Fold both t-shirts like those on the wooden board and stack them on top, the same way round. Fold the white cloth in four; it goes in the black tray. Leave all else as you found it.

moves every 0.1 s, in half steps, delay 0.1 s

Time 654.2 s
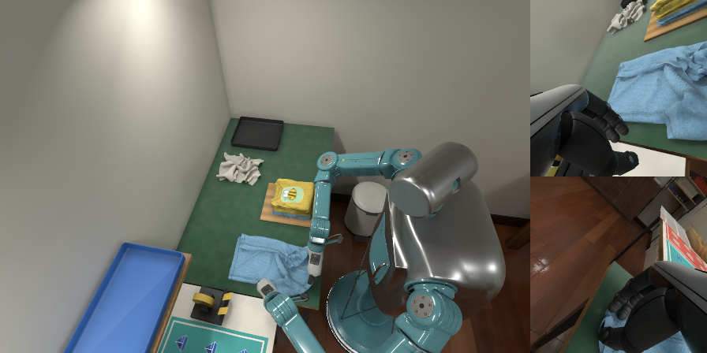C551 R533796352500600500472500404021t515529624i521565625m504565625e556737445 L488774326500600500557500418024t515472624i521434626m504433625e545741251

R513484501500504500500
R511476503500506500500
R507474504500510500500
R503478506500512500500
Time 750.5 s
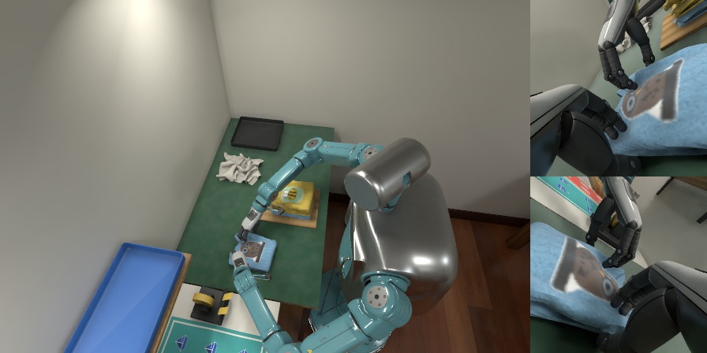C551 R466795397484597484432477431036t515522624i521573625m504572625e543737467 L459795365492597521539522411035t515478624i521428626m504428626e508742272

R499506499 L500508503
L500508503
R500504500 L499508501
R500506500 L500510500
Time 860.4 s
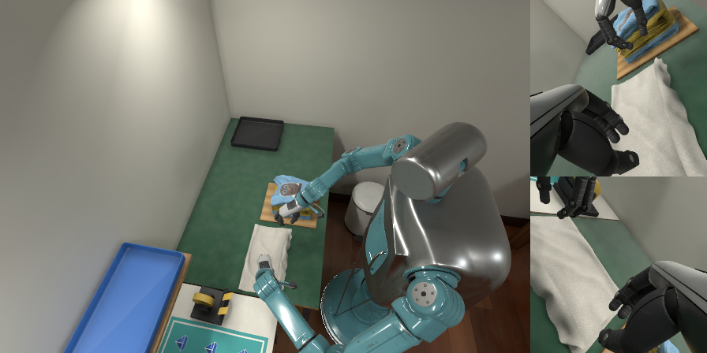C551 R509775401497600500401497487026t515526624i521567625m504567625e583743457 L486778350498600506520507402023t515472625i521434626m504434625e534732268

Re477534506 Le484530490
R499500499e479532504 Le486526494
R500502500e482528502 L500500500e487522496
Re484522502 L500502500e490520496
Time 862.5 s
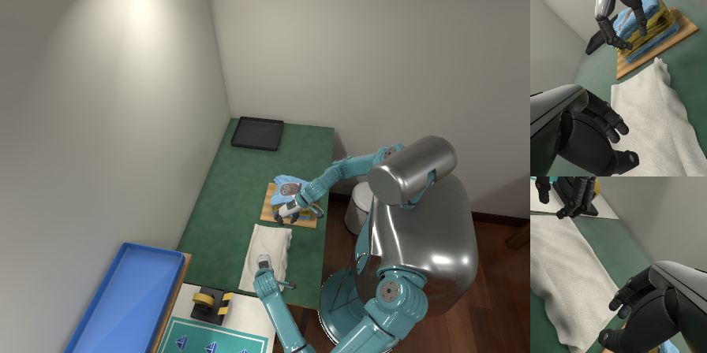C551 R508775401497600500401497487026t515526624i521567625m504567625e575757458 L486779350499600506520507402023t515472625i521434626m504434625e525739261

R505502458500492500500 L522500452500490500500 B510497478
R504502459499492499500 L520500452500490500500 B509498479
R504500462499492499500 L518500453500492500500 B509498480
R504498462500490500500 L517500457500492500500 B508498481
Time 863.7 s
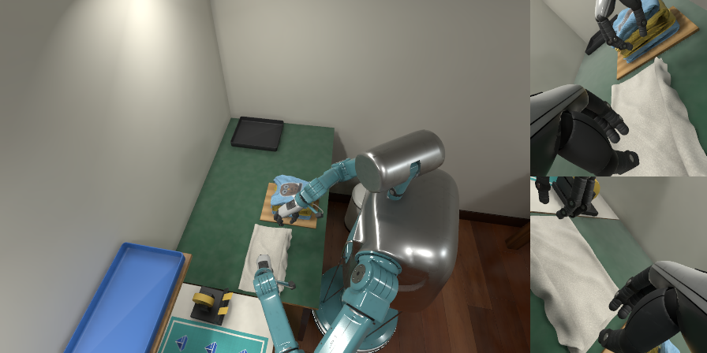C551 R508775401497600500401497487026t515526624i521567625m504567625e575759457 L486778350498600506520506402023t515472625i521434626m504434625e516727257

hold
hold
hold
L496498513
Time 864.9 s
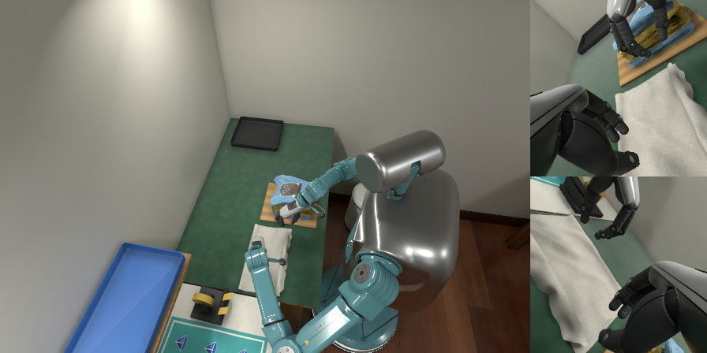C551 R509777401496600500402496482026t515526624i521567625m504567625e577759458 L480777368501600498516498401025t515473625i521433626m504433625e505738276

R500508503499496501500m500501500 L488500558493504499500
R500510503 L488500558
R500510503500496503500 L489500557497502500500
R500508503500494503500 L489504559
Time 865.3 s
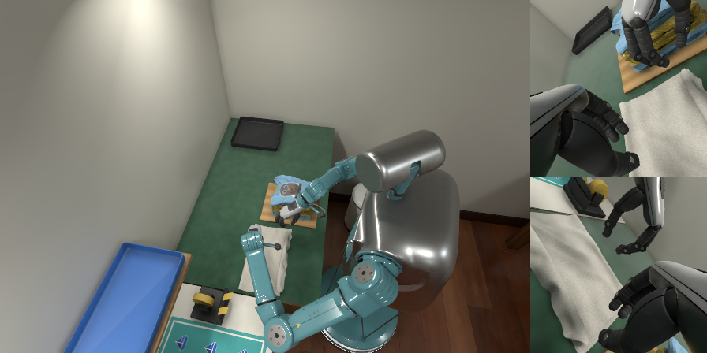C551 R509779402495600499402495480026t515526624i521567625m504568625e579760459 L477776380501600494514494401026t515474625i521433626m504432625e500740290

R500508503499494501500 L489508562
R499510501499496501500 L490510564
R497510503499496501500 L492512562
R497510503500494503500 L493514561
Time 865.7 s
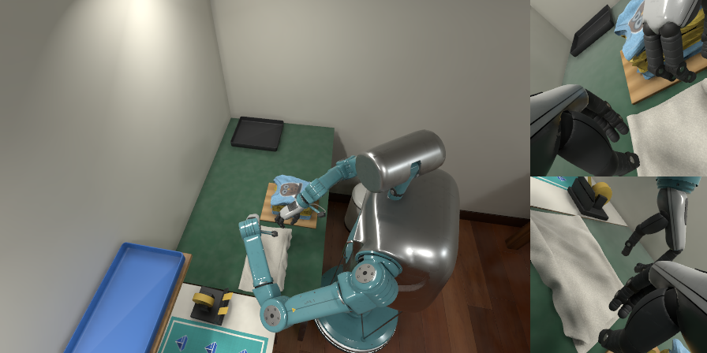C551 R509781402493600498403493476026t515526624i521567625m504568625e580760461 L475778393501600493513492401026t515474625i521433626m504432625e497741304

R497512503500494503500 L495518557
R497514503 L497522548
R499516504499496501500 L499522541
R499522504 L500528531
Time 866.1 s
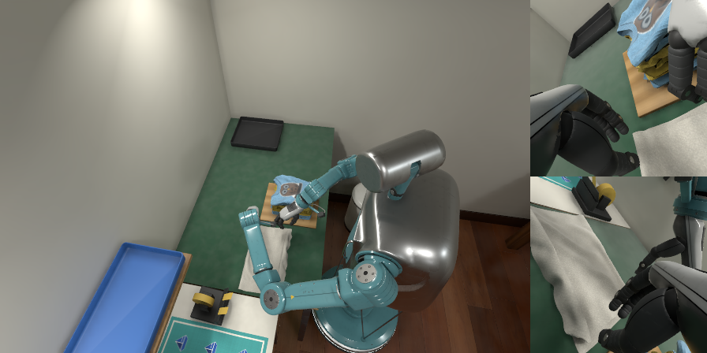C551 R508784403492600498404492473026t515526624i521567625m504568625e582760462 L474782404502600493513493401026t515474625i521433626m504432625e497742315

R499524504500498500500 L503532523
R497522503 L503532514
R499518501 L503526508
R500512500 L501516504
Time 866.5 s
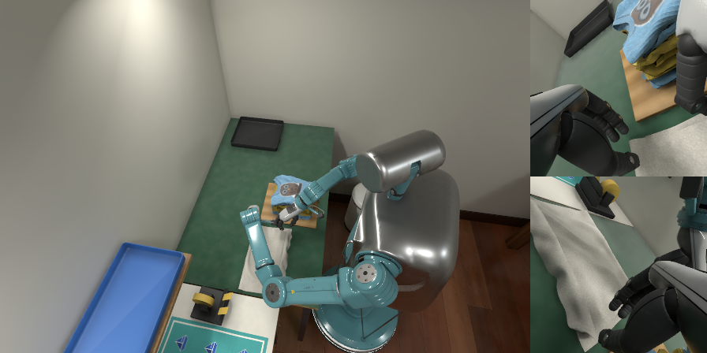C551 R508788404492600498404492472026t515526624i521567625m504568625e584760462 L474788408501600493513493401026t515474625i521433626m504432625e499743320

R500504500
hold
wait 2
R499502499500496500500 L503502494503502500500
R500504497501494499500 L504506490504504501500
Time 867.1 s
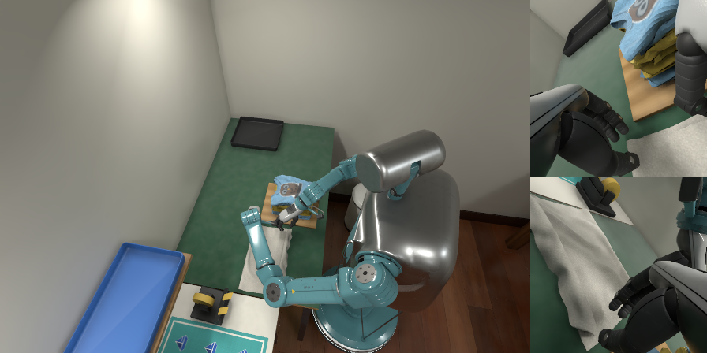C551 R508789404492600498404492472026t515526624i521567625m504568625e585761462 L475790409501600493513493401026t515474625i521433626m504432625e499744321

R500510497501492496500 L504512487506506500500
R499516496501490496500 L504514487507508501500
R499520499500490497500 L501518490506508500500
R499522499 L501520496503506500500
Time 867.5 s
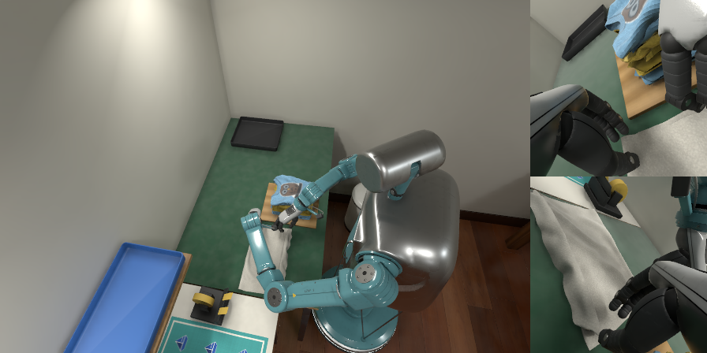C551 R508791403494600498406494466026t515526624i521567625m504568625e584760463 L475792406500600497509497400026t515474625i521433626m504432625e500746317

R500520500500498500500 L500520500
R500516500 L501516501
hold
R500504500
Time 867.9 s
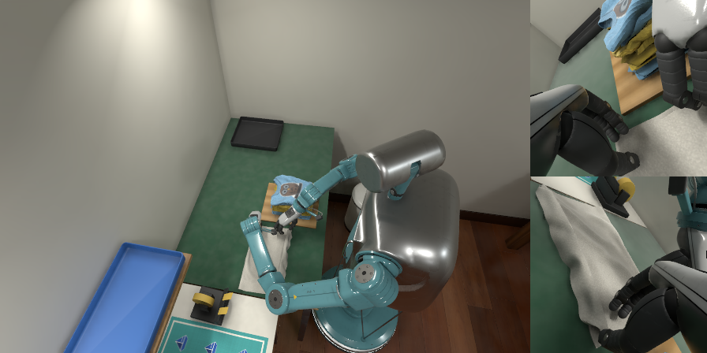C551 R507795403495600498407494464026t515526624i521567625m504568625e585760463 L475796406500600498506498400026t515474625i521433626m504432625e501747317

L500500500
hold
hold
L500502500
R500502500 L500504500
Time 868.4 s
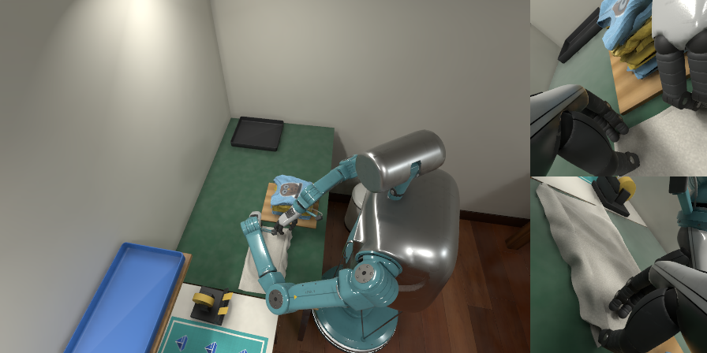C551 R507796403495600498407494464026t515526624i521567625m504568625e585760463 L476796406500600498506498400026t515474625i521433626m504432625e501747317

R500504500 L500506500
R500504500 L500508500
R500504500 L500508500
hold
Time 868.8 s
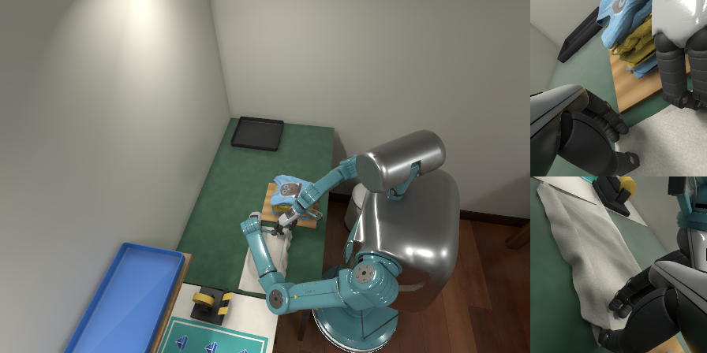C551 R507796403495600498407494464026t515526624i521567625m504568625e585761462 L475797406500600498506498400026t515474625i521433626m504433625e502748317

R500504500 L501506499500500500500
hold
R500504500 L500508497t500500499i500499500
Rt501499500
R500506500 Lm500498501
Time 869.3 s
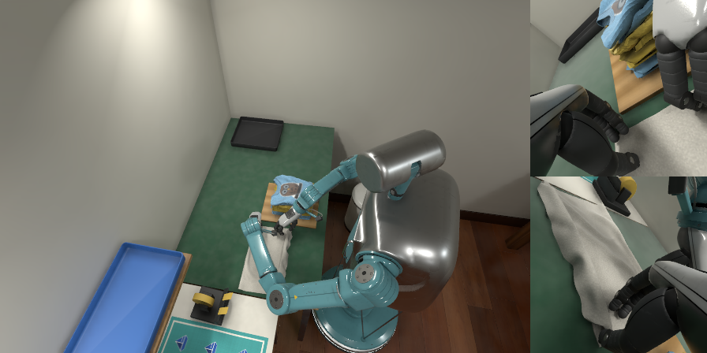C551 R507797403494600498407494464026t514526624i521567625m504568625e585761462 L475797406500600499506499400026t515474625i521433625m504433625e502748317

Rt501499501
hold
Li499498500
hold
Lt501500500m500498502
Rt502499500
hold
Rt502498500
Li501501500m501497502
Rt501501500i500499500m500498500 Lt500499501i501502500m500499501
R500506500t501505499i500497499 Lt500496500i500503500m500501500
Rt501511498i500494499m500497499 Lt501489498i500507499m500504499
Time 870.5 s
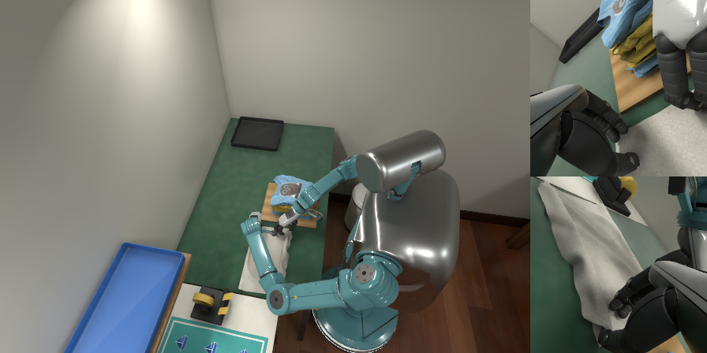C551 R507797403495600498407494464026t515526624i521567625m504567625e585761462 L475797406499600499506499400026t515474624i521433625m504433625e502748316

Rt502517495i499491497m500495498 Lt501485496i500510497m500506498
R497506500t502516496i499492498 Li500508498m500506499
Rt501511497i500494498m500496499 Lt500494498
Rt500504499i500497500 L501506496t500499500i500501500
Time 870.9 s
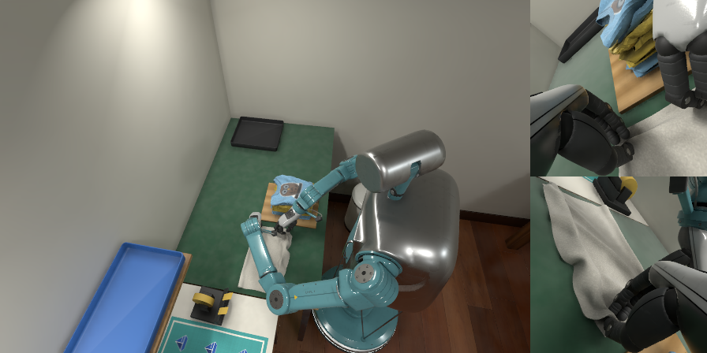C551 R507797403495600498407494464005t516541620i520558623m504563624e585761462 L475797406500600499506499400006t516461621i521442623m504438624e502748316

R500504500t500501500 Lt499502501i500499501
Rt500498501i500500501 L500508497t499504502i500498501m500501501
R500506500t500496502i500501501m500499501 Lt499504501i500498501
Rt499495502i500502501m500500501 Lt499504501i500498501
Rt499495502i500503501 Li500498501
hold
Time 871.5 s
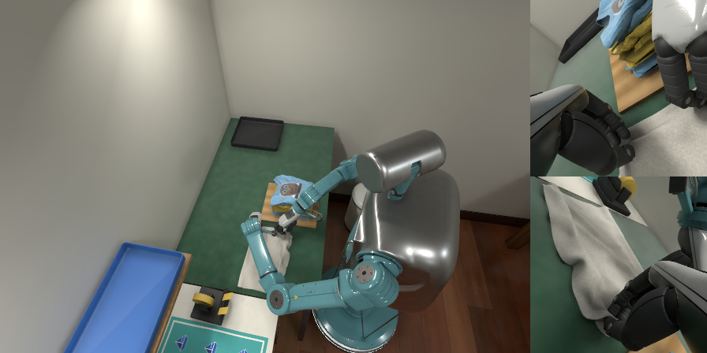C551 R507797403494600498407494464004t516540622i521557624m504561624e585761462 L475797406500600499506499400010t515465623i521441624m504440624e502748316

Rt499494502i500503501m500501501 Lt500502501
R500506500t499493503i500503502 Lm500499501
Rt499496502i500502501m500502501 Lt500499500i500500501
Rt500501500i500498499m500500501 L500510494t500495499i500503499m500501500
R499508501t500504499i500496499m500498500 Lt501492498i500505499m500502500
R499506501 Lt501492498i500505498m500503500
Rt501508497i500495498m500496499 Lt501489496i500507497m500504499
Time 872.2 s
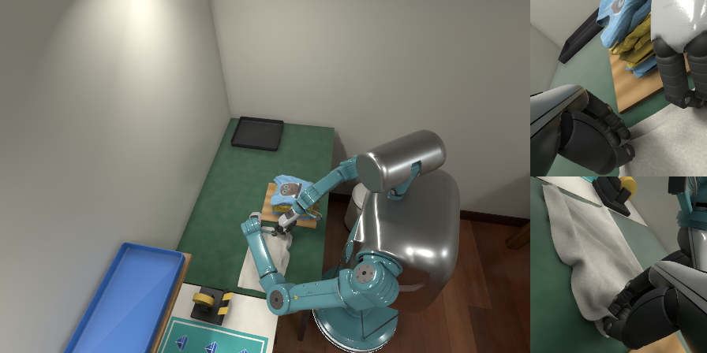C551 R507797403494600498407494464004t516540622i521557624m504561624e585761462 L476797406500600499506499400006t516462623i521442624m504440624e502748316

Rt501510497i500494498 L500508494i499506498m500504499
Ri500494498m500496499 Lt501491497m500504499
R499506499t501509497
Rt501510496i500493497m500497499 L499508496i500507498
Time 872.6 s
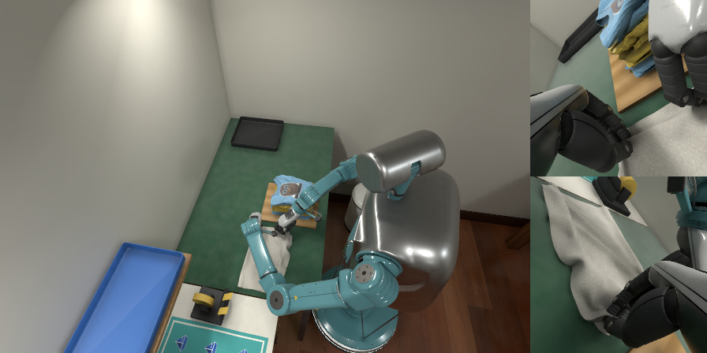C551 R507797403494600498407494464000t516542622i521556624m504558624e585761462 L476797406500600499506499400000t516458622i520444624m504443623e502748316

L499510496t501491497m500503500
R497504500i499493498
Li499508497
Lt501490496m501503499
R497506500m500499500
Rt501511496i500492497
L499508496m500503499
hold
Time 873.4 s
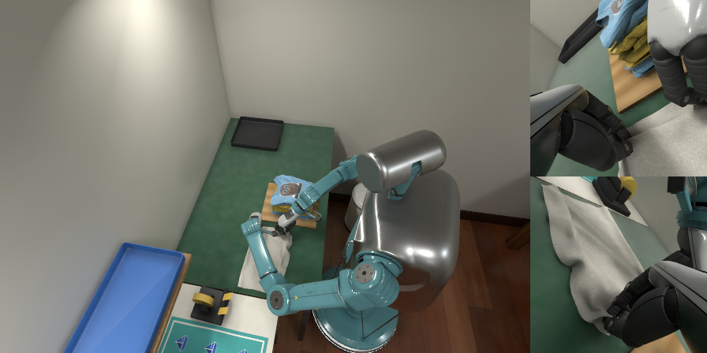C551 R506797402494600498407494464000t516542622i521556624m504555623e584761462 L476797406500600499506499400000t516458622i520444624m505444624e502748316

L499510496
hold
R497504500
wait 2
R499500499m500499500 L499504493
R499494499 L499498493
R499486496 L497490494
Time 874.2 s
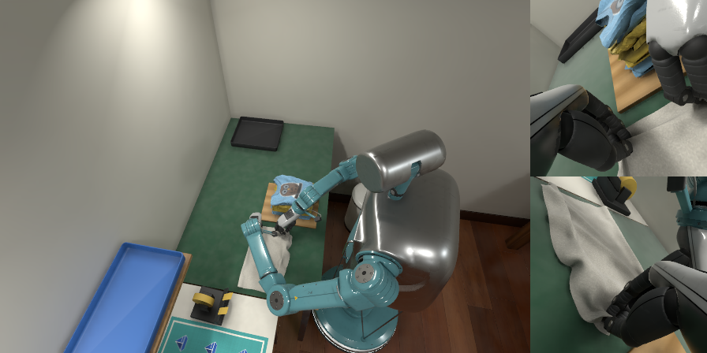C551 R506797403495600498407494464000t516542622i521556624m504555623e584761462 L476797405500600499506499400000t516458622i520444624m504444624e502748316

R499478496t501511496 L499482496
R499476496 L500478497
R499478496 L499478496
R499478496i499491497 L499478496
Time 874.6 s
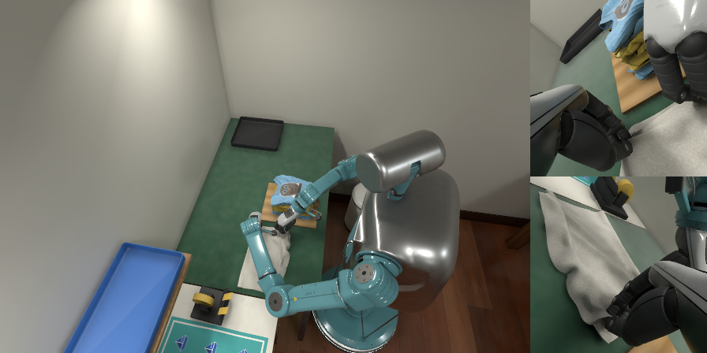C551 R506793402495600498407494464000t515543622i521556624m504554623e583760462 L476794404500600499506499400000t516458622i520444624m504444624e501747315

R500482497 L500480497
R500486497 L500486500
R499490499t502511496m500499500 L499490499
hold
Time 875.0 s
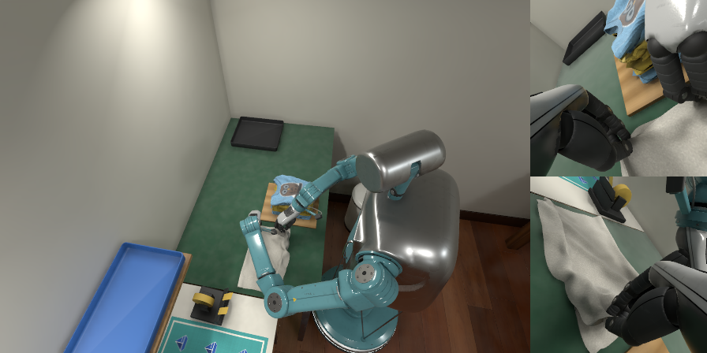C551 R506789401495600498407494464000t515543622i521556625m504554623e581760461 L475790404500600498506498400000t516458622i520444624m504444624e500746314

R500498500
Ri500490497
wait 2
Rt502511496i499490496m501499500
hold
R500504500500498500500
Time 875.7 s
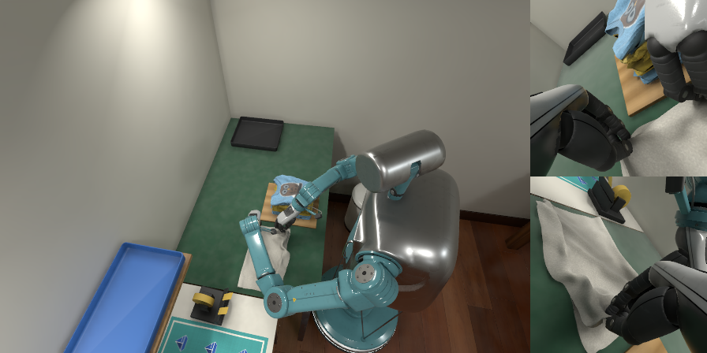C551 R506789401495600498407494464000t515544622i522556625m504553623e581760461 L475789404500600498506498400000t516458622i520444624m504444624e500746314

R497512500500496500500t502511496m500498500
R497518500501496499500
R497518500501496499500i499489496
R496518499500494500500t502511496
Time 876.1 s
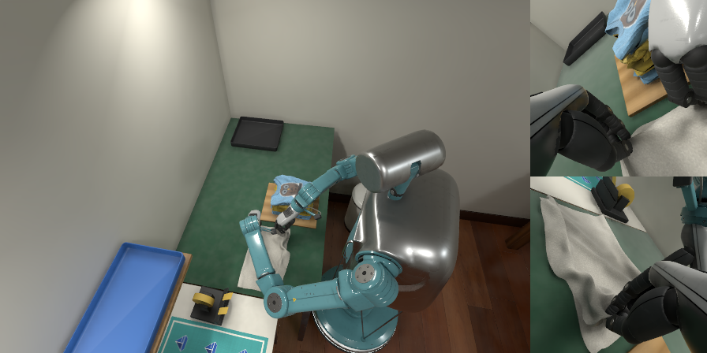C551 R505791401495600499408495462000t515545622i522556625m505552624e581760461 L475789404500600498506498400000t516458622i520444624m504444624e500746314

R496518501500494500500
R499514501t502512495
R500506500500498500500m500498499
hold
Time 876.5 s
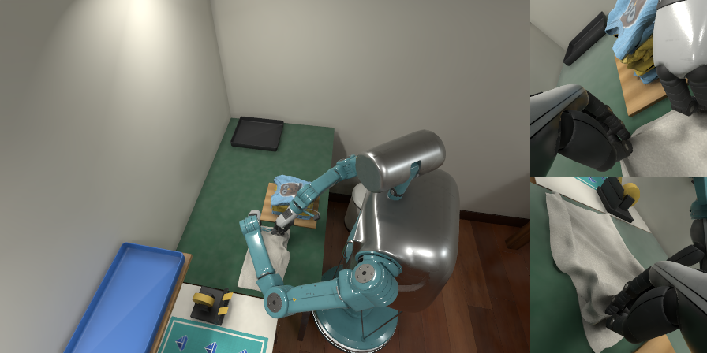C551 R505794401495600498409495459000t514545622i522556625m505552624e581760462 L475790404500600498506498400000t516458622i520444624m504444624e500746314

hold
Ri498489496
R501500501t502506498i499492497m500501500
R501498501t502496501i499498499m500505501
R501498501t501491502i500501500m500505502
R501498501t501486502i499506500m500508501
R501498501t501490501i500504500m500503501
